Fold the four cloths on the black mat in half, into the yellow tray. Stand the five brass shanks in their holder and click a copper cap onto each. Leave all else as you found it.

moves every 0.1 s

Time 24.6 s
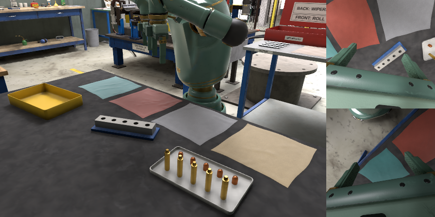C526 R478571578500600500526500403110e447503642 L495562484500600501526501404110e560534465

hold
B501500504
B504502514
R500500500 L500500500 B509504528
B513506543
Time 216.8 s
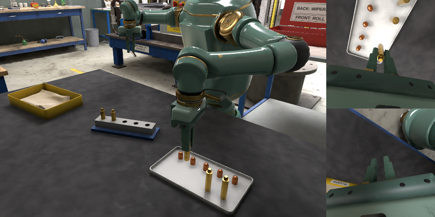C526 R457578578500600500600500497016e464540647 L514597389499600499454499411015e583541412

L472500537
L471500537
L471500537
L472500537
L472500537
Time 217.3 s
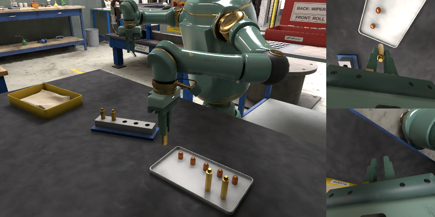C526 R457578578500600500600500497016e464540647 L499597408500600500454499411015e571550412

L472500537
L472500538501500500500
L472499537
L472499537
L472499537
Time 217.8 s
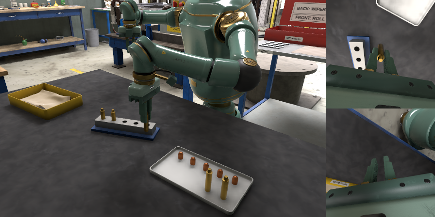C526 R457578578500600500600500497016e464540647 L484597427500600500454500411015e555556415

L472500537
L472500537
L472499536
L472499536
L476503531
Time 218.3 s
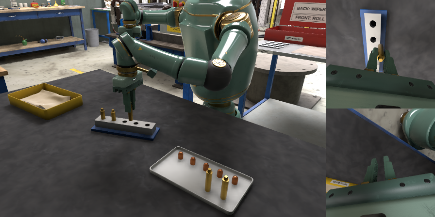C526 R457578578500600500600500497016e464540647 L469597447500600500454500411015e536558422

L481507525
L490510514e489511511
L497510505
L501506501
L501502500
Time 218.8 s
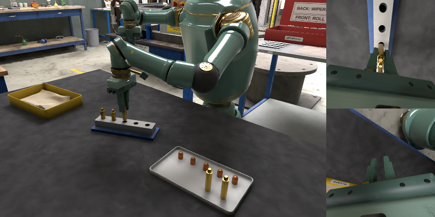C526 R457578578500600500600500497016e464540647 L464602453500600500453500411015e530562427

hold
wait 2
L500500499
L500502498
L500504498
L500505499
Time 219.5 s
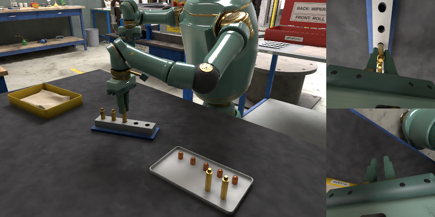C526 R457578578500600500600500497016e464540647 L463603453500600500453500411015e530562427

L501505500
L501505501
L500504500
L500505500
L501505500
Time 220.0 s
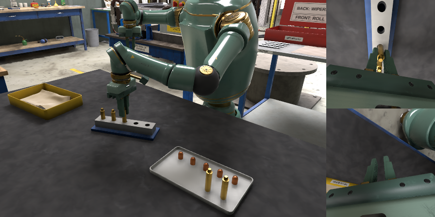C526 R457578578500600500600500497016e464540647 L463606453500600500454500411015e531564427

L501505501
L500505500
L500505500
L501505500
L501505501
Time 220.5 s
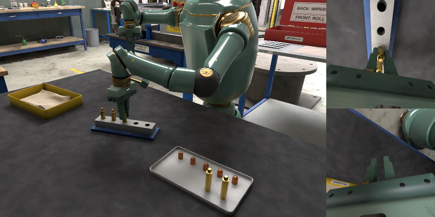C526 R457578578500600500600500497016e464540647 L463609453500600500454500411015e531566428

L501504501
L500503500
L500499500
hold
hold
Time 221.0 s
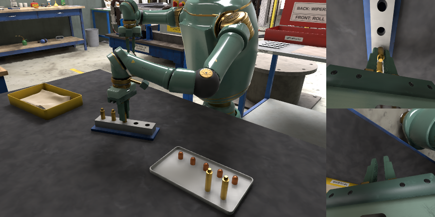C526 R457578578500600500600500497016e464540647 L463610453500600500454500411015e531566428

hold
hold
hold
L501499500500500500517
hold
hold
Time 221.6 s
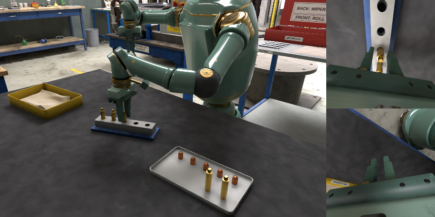C526 R457578578500600500600500497016e464540647 L463610453500600500454500411032e532566428

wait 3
L500495501
L500489501
L500478500
L502470498
L510470488
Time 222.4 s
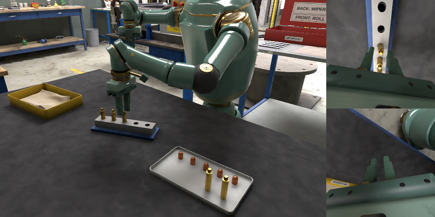C526 R457578578500600500600500497016e464540647 L464602453499600500453500412032e531561426

L520477478
L527487469
L530495465
L531499464e536498486
L531500464e536498488
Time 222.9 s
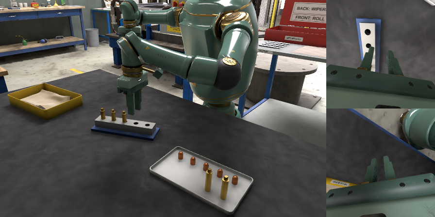C526 R457578578500600500600500497016e464540647 L476596437499600500453500412032e546556417

L530500464e536495489
L530499464e535493491
L531499463
L531499464
L531499464499501499500
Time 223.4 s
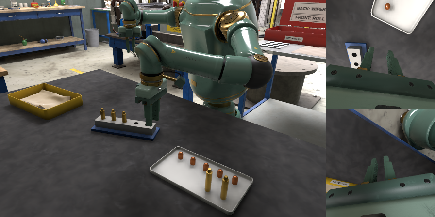C526 R457578578500600500600500497016e464539647 L492596418499600501454500411032e565552413

L531499464
L531499463
L531499463
L530499464
L530499464
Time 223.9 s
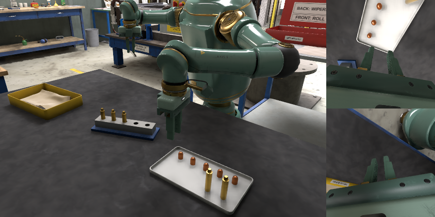C526 R457578578500600500600500497016e464539647 L508596399500600500453500412032e580544412

L531499464
L531499464
L531498464
L529501465
L524514471499500500500
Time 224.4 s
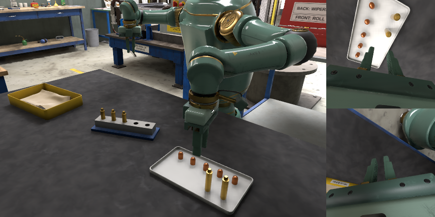C526 R457578578500600500600500497016e464539647 L524596380500600501453501412032e588535413

L517527480
L509534490
L503534497
L500526500
L500516500
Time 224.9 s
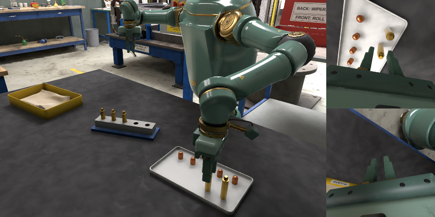C526 R457578578500600500600500497016e464539647 L528612374500600500453500412032e587538413

hold
hold
hold
L500500501500500500468
hold
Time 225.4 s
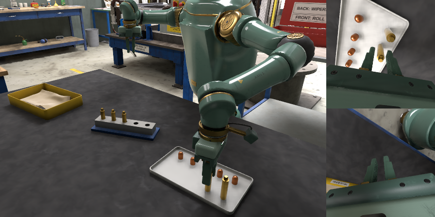C526 R457578578500600500600500497016e464539647 L528613374500600500453500412016e587539413

hold
hold
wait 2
L501495500
L501488500
L500477500
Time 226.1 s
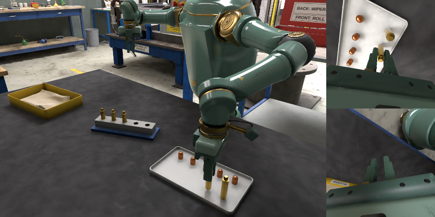C526 R457578578500600500600500497016e464539647 L528610374500600500453500412015e588538413

L498469503
L493467511
L486471521
L479482530
L474493536
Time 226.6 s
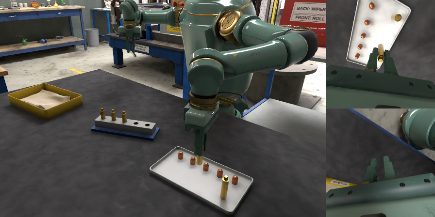C526 R457578578500600500600500497016e464539647 L521597384500600499453500412015e589535413

L472500539
L472500539
L473500539
L473500539
L472500539
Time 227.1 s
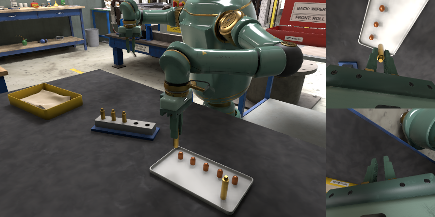C526 R457578578500600500600500497016e464539647 L507597404500600499453499412015e581544412

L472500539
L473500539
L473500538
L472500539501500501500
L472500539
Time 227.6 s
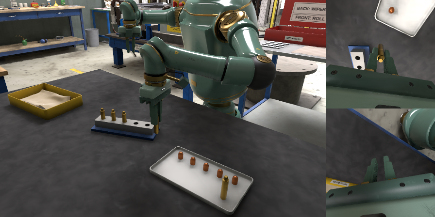C526 R457578578500600500600500497016e464539647 L492597424500600500453500412015e565554413

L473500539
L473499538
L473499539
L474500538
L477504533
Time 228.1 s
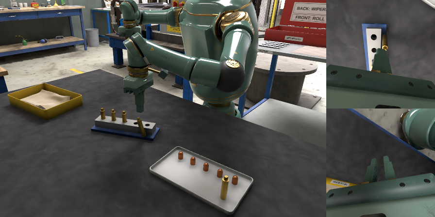C526 R457578578500600500600500497016e464539647 L478597444500600499453499412000e546558418

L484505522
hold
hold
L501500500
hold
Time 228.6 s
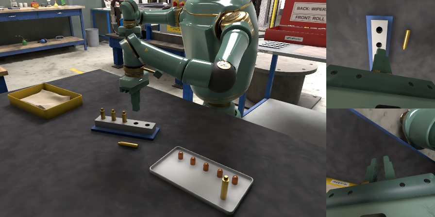C526 R457578578500600500600500497016e464539647 L475599448500600500453500412000e541559420

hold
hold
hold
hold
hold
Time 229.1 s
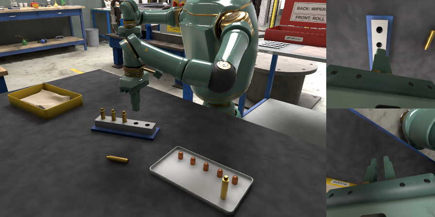C526 R457578578500600500600500497016e464539647 L475599448500600500453500412000e541559420

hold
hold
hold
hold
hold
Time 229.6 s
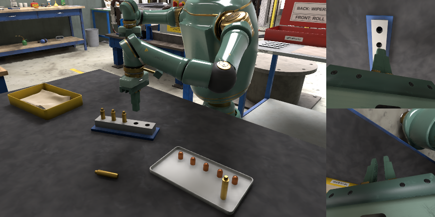C526 R457578578500600500600500497016e464539647 L475599448500600500453500412000e541559420

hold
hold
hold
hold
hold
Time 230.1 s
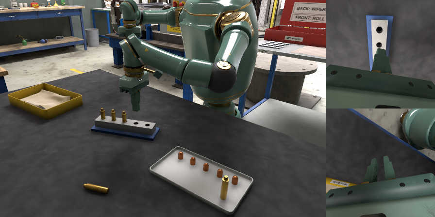C526 R457578578500600500600500497016e464539647 L475599448500600500453500412000e541559420

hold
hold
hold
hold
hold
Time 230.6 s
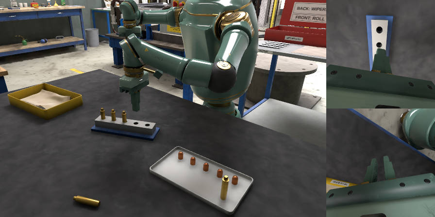C526 R457578578500600500600500497016e464539647 L475599448500600500453500412000e541559420

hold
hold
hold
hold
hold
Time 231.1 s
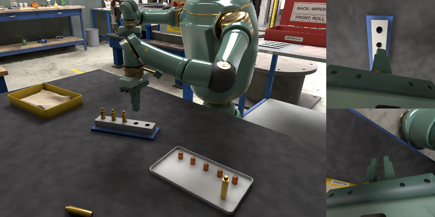C526 R457578578500600500600500497016e464539647 L475599448500600500453500412000e541559420

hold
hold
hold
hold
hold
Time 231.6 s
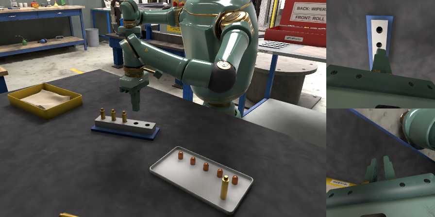C526 R457578578500600500600500497016e464539647 L475599448500600500453500412000e541559420

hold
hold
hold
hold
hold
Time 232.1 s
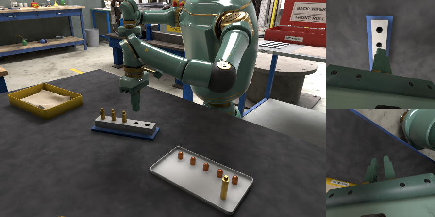C526 R457578578500600500600500497016e464539647 L475599448500600500453500412000e541559420

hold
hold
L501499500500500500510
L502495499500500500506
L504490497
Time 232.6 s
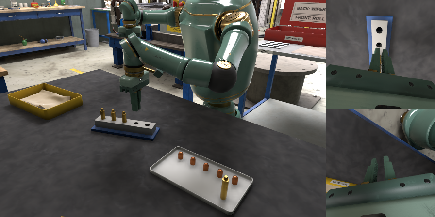C526 R457578578500600500600500497016e464539647 L476598448500600500453500412002e541559420

L508483493500500500503
L512478487499501499516
L517481475497504498500
L520488465495507496506
L521496460494508495500
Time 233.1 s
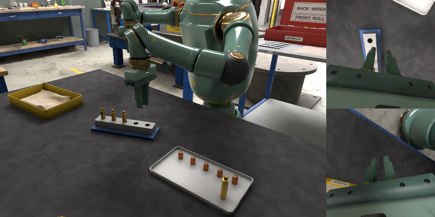C526 R457578578500600500600500497016e464539647 L483590436503600495447497416024e548552416

L521501458493508494507
L521503458492509494500
L521503458492509495506e519502497
L521502458493509495500
L521502457492509495507
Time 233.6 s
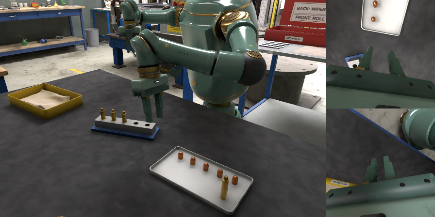C526 R457578578500600500600500497016e464539647 L494591413510598481433493426044e558551413

L520502457492509495500
L520502458492509494507
L520502458492509494500
L520502458492509495506
L520502458492509495500
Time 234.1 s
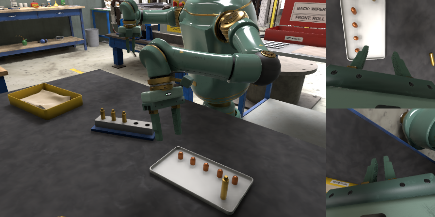C526 R457578578500600500600500497016e464539647 L504593391515593466421491439057e568550412

L519501458492509495507e515502500
L519501458492509495500
L519502458493509495507
L519501457492509495500
L519501458492509495506
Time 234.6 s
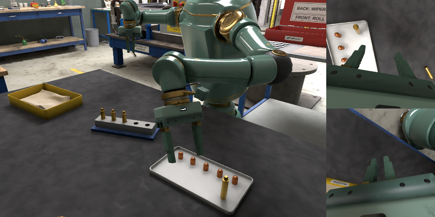C526 R457578578500600500600500497016e464540647 L514594369517586452412492454077e575550412

L519501458492509495500
L518501458492510496507
L518501458492510496500
L518501458492509495506
L518501458492509495500
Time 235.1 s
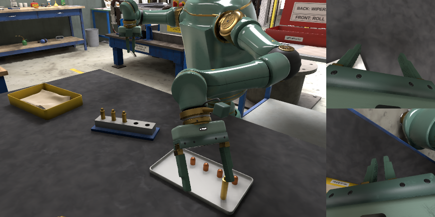C526 R457578578500600500600500497016e464540647 L524596346516577439405496470090e580547413

L518501459492509495505
L517501463493509496500
L514501468494508497500
L509500477496505498500
L505500486497503499500
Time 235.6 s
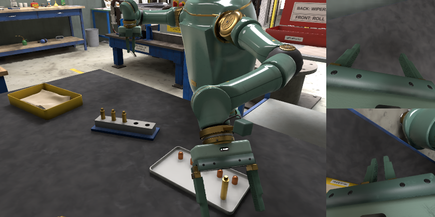C526 R457578578500600500600500497016e464540647 L531596330513570430402500482095e581546413

L502500494
L501500499499501500503
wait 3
L500500500
hold
hold
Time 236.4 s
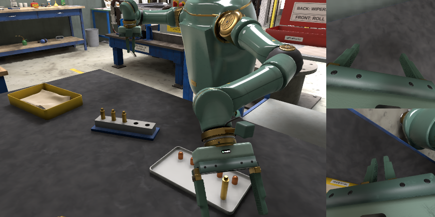C526 R457578578500600500600500497016e464540647 L531597329512569429401500483098e581547413

hold
B499501496
B497504486
B494509471
B492514456
B490517443
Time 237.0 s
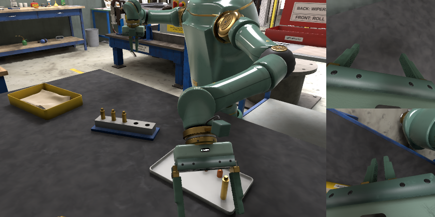C526 R462578584500600500599500490016e475540653 L517597331506569428400500491098e573546410

B488520434
B486522428
B486523426
B487523427
B488521432
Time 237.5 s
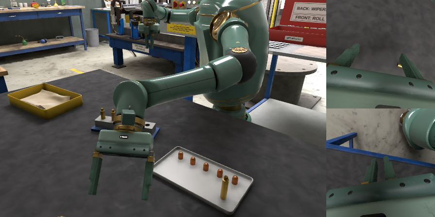C526 R483578603500600500594500465016e512540666 L472597344488569429401500516098e546547407

B489517442
B491514454
B494510469
B497505485
hold
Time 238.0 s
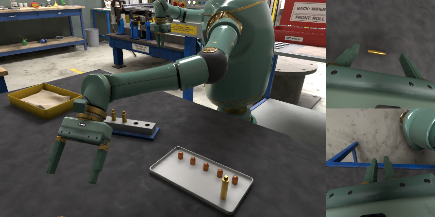C526 R496578611500600500587500451016e535540670 L448597356478570432405500531098e530547408

hold
hold
hold
L500502499
L500504498
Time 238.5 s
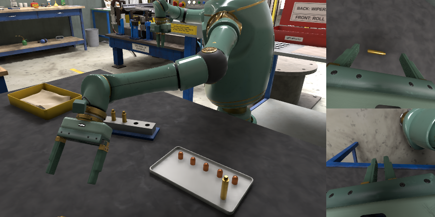C526 R496578611500600500587500452016e534540670 L448597356478569432405500531098e531547408

L500509496
L500513493500499500497
L499518492
L499520491500499500500
L499521491
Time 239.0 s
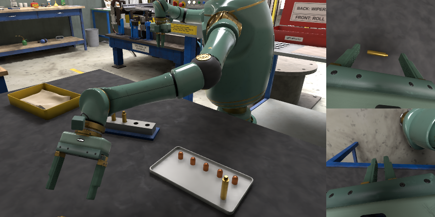C526 R496578611500600500587500452016e534540670 L447606352479570431404500529095e528552410

L499519491
L499518492500499501500
L499515493
L500511494499499500500
L500506496
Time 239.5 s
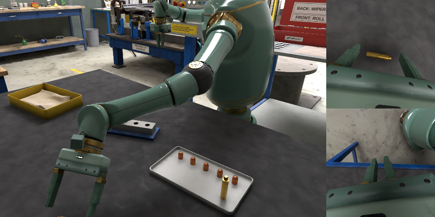C526 R496578611500600500587500452016e534540670 L447614348480569431404500528095e523557413

L500503499
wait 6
L500499500
hold
hold
hold
L500500500
